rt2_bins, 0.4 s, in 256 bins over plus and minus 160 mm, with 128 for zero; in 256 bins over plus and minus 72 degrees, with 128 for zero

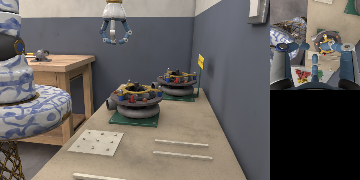R 354 224 261, -1 0 -100, 93 -36 -1, 34, tips 0 -25 133, 22 12 133, -21 13 133. Base. Camera 580 -574 317, -17 94 -28, 98 18 1

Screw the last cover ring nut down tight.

1 128 128 128 128 128 128 194 128 128 128 128 128 128 128 128 128 128 128 128
